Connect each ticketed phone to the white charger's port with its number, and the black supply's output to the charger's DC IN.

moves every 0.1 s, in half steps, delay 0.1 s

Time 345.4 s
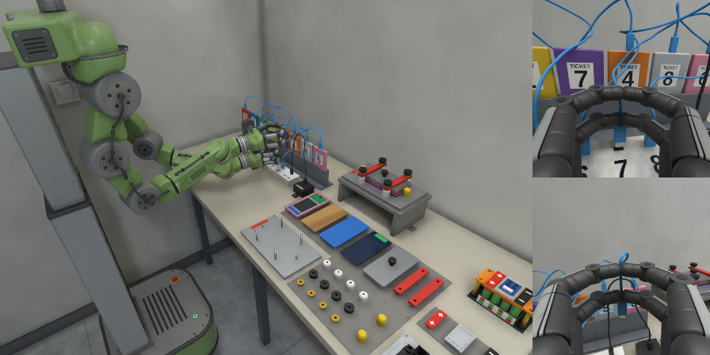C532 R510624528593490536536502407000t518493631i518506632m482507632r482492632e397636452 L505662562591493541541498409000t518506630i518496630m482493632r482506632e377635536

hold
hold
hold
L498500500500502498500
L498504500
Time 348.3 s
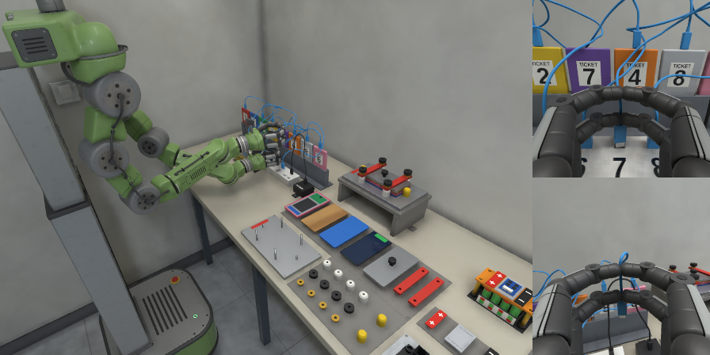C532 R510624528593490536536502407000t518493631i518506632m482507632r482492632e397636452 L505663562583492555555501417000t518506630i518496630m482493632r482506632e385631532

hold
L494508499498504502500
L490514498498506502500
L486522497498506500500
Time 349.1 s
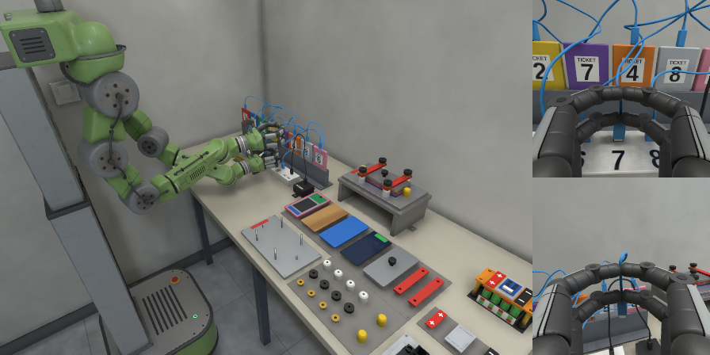C532 R510624527593489536536502407000t518493631i518506632m482507632r482492632e397636452 L504666561585491552552499414000t518506630i518496630m482492632r482507632e385631533

hold
L494530501
L494526501
L496516501
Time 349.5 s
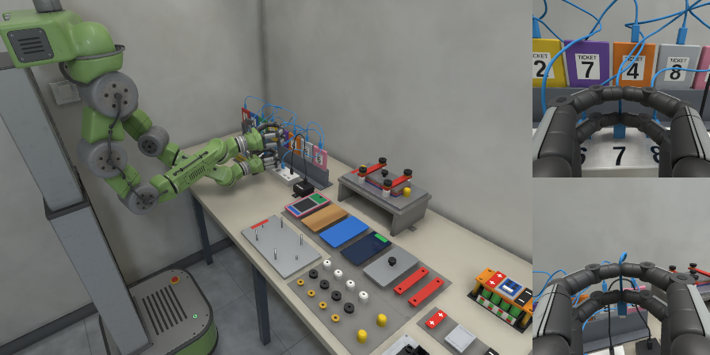C532 R509623527593489536536502407000t518493631i518506632m482507632r482492632e397636452 L504666561585491552552499414000t518506630i518496630m482492632r482506632e386630533

L496504501
L496502501
hold
hold
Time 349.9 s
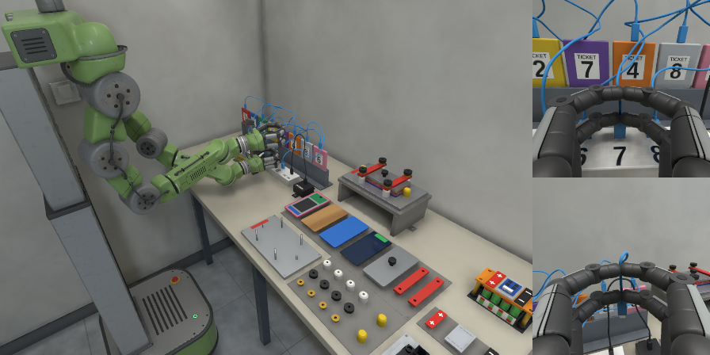C532 R510624528593490536536502407000t518493631i518506632m482507632r482492632e397636452 L504666561586493551551500414000t518506630i518496630m482492632r482507632e383632533

hold
Lt500493495i500512493m500514491r500488491
Lt500499498i500503497m500506495r500496495
Lt500506500i500493500m500496498r500505498
Lt500508500i500489500m500493499r500508499
Li500488501m500492500r500509500
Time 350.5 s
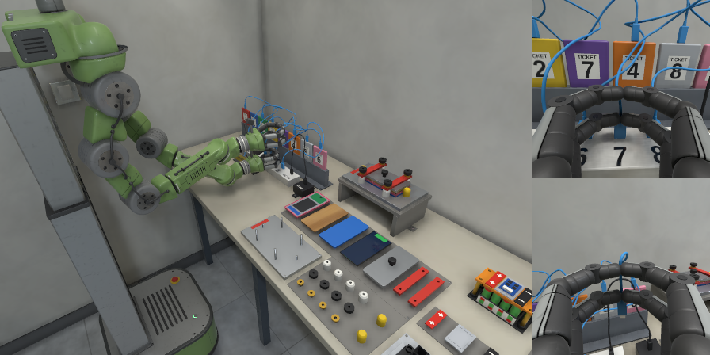C532 R510624528593490536536502407000t518493631i518506632m482507632r482492632e397636452 L504666561586493551551500414000t518508630i518495630m482492631r482508630e383632533

Li500490501m500492500r500509501
Li500496500r500504500
Li500500501m500494501r500500501
Li500502500r500498500
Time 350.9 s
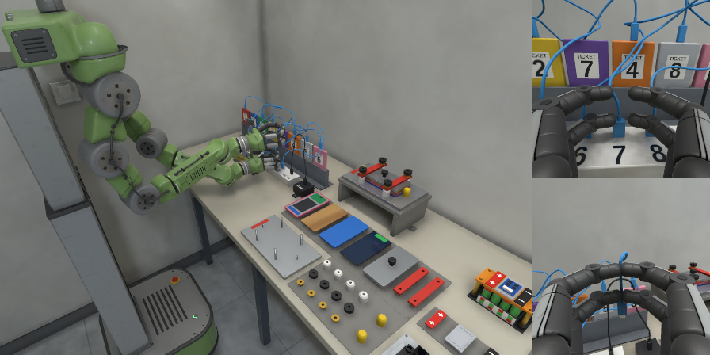C532 R510624527593490536536502407000t518493631i518506632m482507632r482492632e397636452 L504666561586493551551500414015t518515630i518483630m482486629r482517630e383632533

Lm500496502
L496498501m500497502
L491498496m500498502
R498498502 L477496491
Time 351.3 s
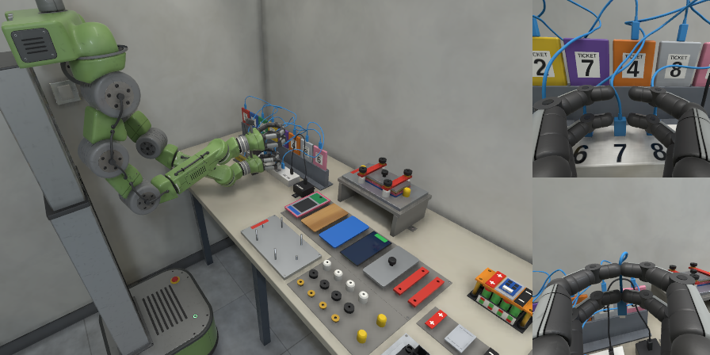C532 R510624528593490536536502407000t518493631i518506632m482507632r482492632e397636452 L503666561585493552552500414014t518515631i518485631m482482630r482515631e383632533

R497498505 L460496486500500500500m500502500
R496498522500496500500 L438490494500500502500m500503499
R496498548500494500500 L420484512497500504500m500503499
R498498581500490500500 L406480540497500505500
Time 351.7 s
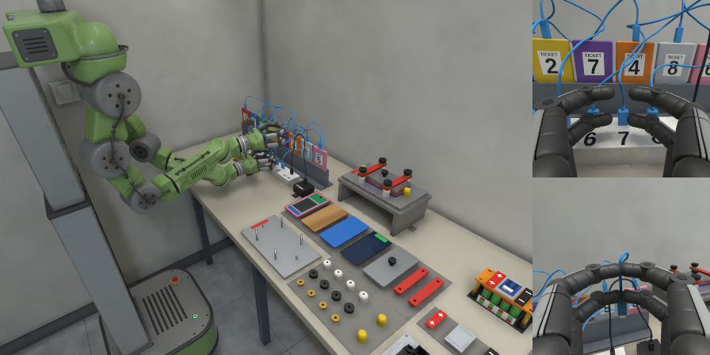C532 R511624529592490537537502407000t518493631i518506632m482507632r482492632e397636452 L496666559586494551552500414014t518515631i518485631m482483631r482515631e373636533

R500498610500486500500 L400476563495500505500
R501500625498484500500i500491494m500491495r500509495 L395474577494500507500m500501500
R502500631498484500500t500506496i500490493m500490494r500510494 L394472583494500507500
R501500629498484500500t500507495i500488492m500489493r500511493 L396472579496498507500
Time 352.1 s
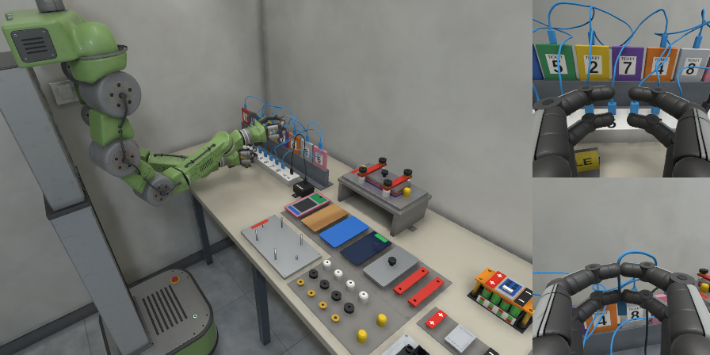C532 R511624550589489544544501410000t518493631i518506632m482507632r482492632e406636463 L477662570586501551551499414014t518515631i518485631m482484631r482515631e348641536

R501500627498484500500t500508495i500487491m500488492r500512492 L399474574496498507500
R502504611500486502500t500509494i500486490m500486491r500514491 L416478561497498505500
R505512589500488502500i500485489m500485490r500515490 L438482545497500504500e460492476
R503520558498490502500 L466488526
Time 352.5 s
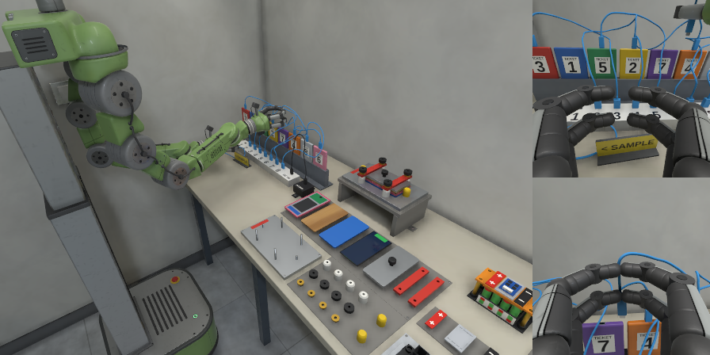C532 R512624576584489553553501415000t518493631i518506632m482507632r482492632e415632479 L457657586586507551551500414014t518515631i518485631m482485631r482515631e330639532

R504522529 L486492509
R502516509
Rt500507495i500488492m500489493r500511493
Rt500505497i500492495m500492495r500508495
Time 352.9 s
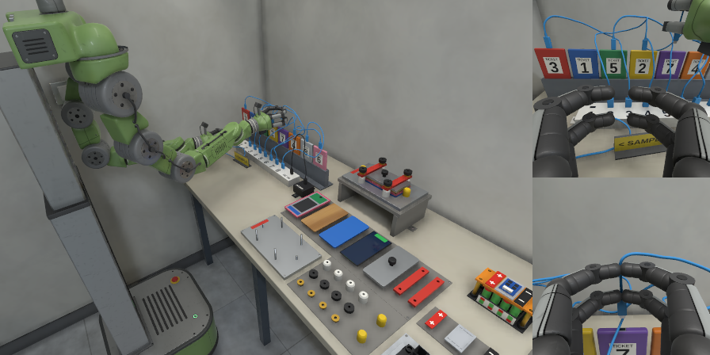C532 R512628584582490556556501417000t518493631i518506632m482507632r482492632e419631484 L452655589586508551551500414014t518515631i518485631m482485631r482515631e327638529

hold
L498500500
hold
hold
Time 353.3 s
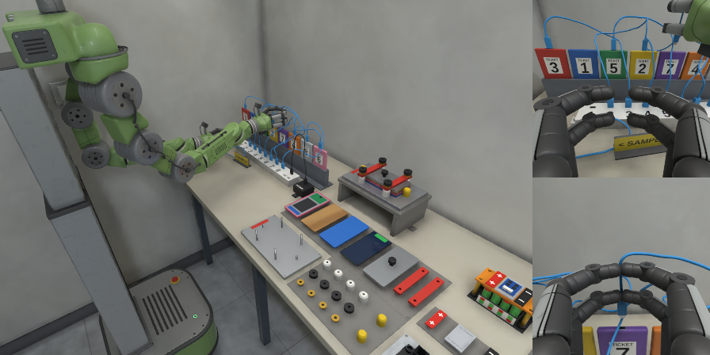C532 R512628584582490556557500418000t518493631i518506632m482507632r482492632e419631484 L452655589586508551551500414014t518515631i518485631m482485631r482515631e328638529

hold
hold
R499498496 L499500496
hold
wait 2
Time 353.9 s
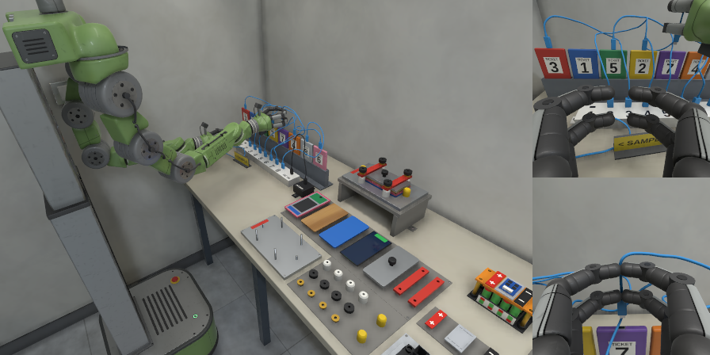C532 R512628584582490556557500418000t518493631i518506632m482507632r482492632e419631484 L452656589586508551551500414014t518515631i518485631m482485631r482515630e327638529

R504502491496498507500
R507504485493498513500
R505508487494498511500
R498512498
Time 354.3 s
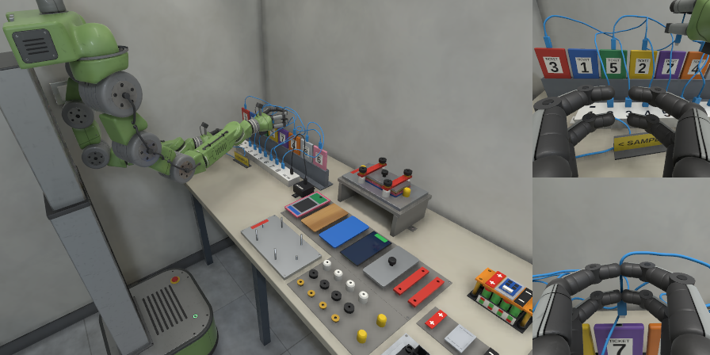C532 R513629582582495557557501418000t518493631i518506632m482507632r482492632e418630483 L452656589586508551551500414014t518515631i518485631m482485631r482515630e327638529

R492512509
R486504520
R483500525
R483498523
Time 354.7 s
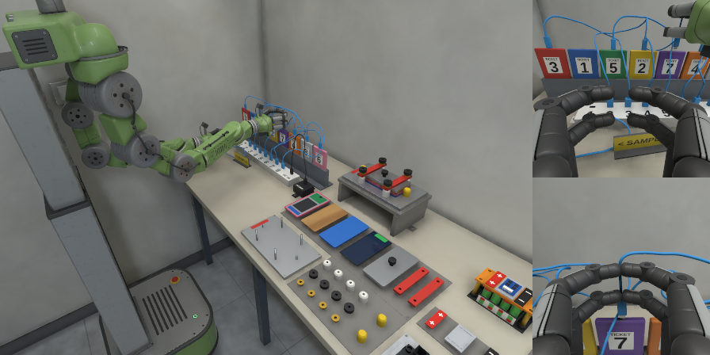C532 R512632584582498558558501418000t518493631i518506632m482507632r482492632e418630483 L452656589586508551551500414014t518515631i518485631m482485631r482515630e327638529

R487498514
R496498501
R507496487
R513496478 L500498498
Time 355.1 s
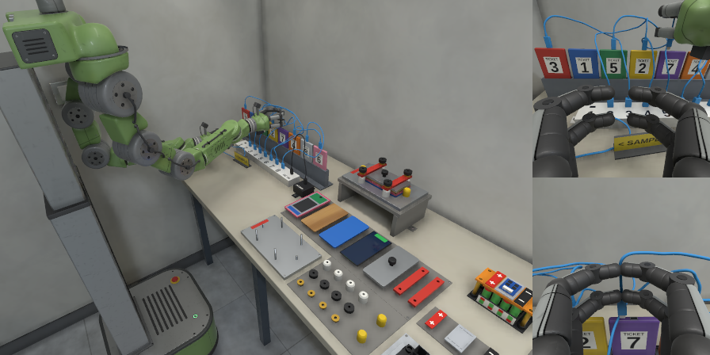C532 R510631587582498558558501418000t518493631i518506632m482507632r482492632e418629485 L452656589586508551551500414014t518515631i518485631m482485631r482515631e327638529

R510494480
R505492487
R501492494
hold
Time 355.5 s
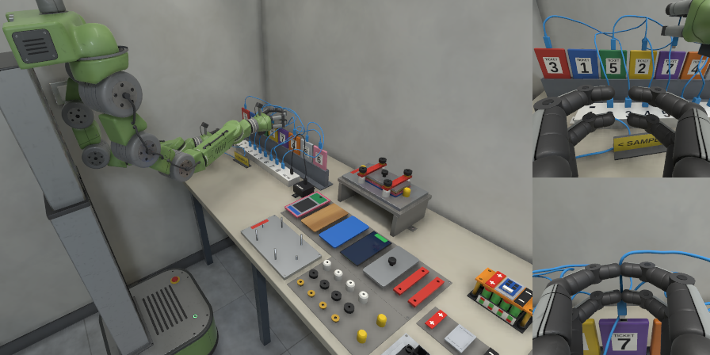C532 R512630584582498558558501418000t518493631i518506632m482507632r482492632e418630483 L453656589586508551551500414014t518515631i518485631m482485631r482515630e328638529

hold
hold
R499500496503500496500
R497502495506500493500
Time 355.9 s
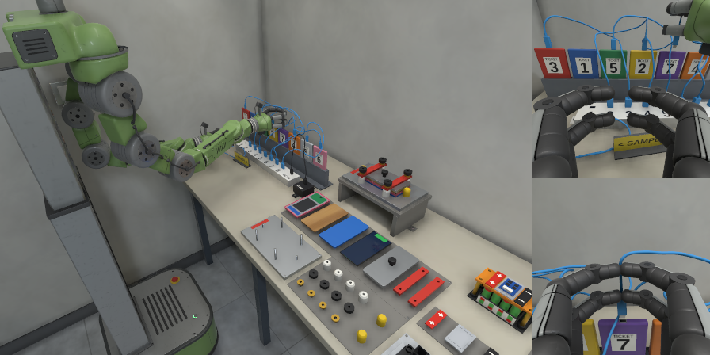C532 R512630584582498558558501418000t518493631i518506632m482507632r482492632e418630483 L453656589586508551551500414014t518515631i518485631m482485631r482515631e328638529

R497504495506500489500
R495504497506500489500
R495506497506498491500
R496508497
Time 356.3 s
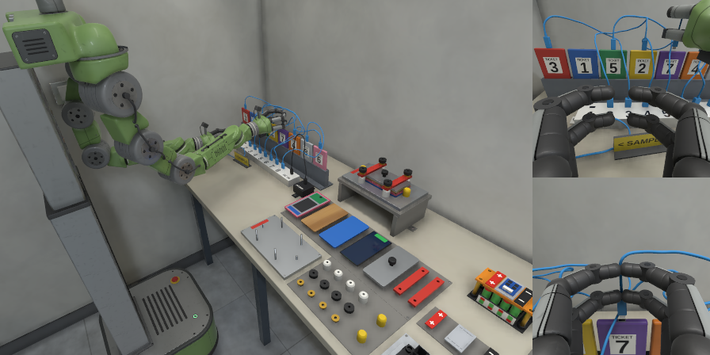C532 R512631583581490557558501418000t518493631i518506632m482507632r482492632e418632483 L453656589586508551551500414014t518515631i518485631m482485631r482515631e328638529

R498506498
R498506498
hold
Ri500491494m500491495r500509495
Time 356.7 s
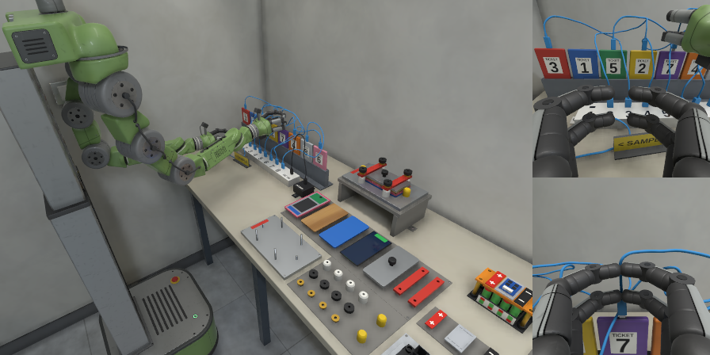C532 R511632583581488558558501419000t518493631i518506632m482507632r482492632e418633483 L452655589586508551551500414014t518515631i518485631m482485631r482515631e328638529

Rt500506496i500490493m500490494r500510494
Rt500507495i500488492m500489493r500511493
R498504498t500508495i500487491m500487492r500513492
R496510497497502504500t500509494i500485490m500486491r500514491
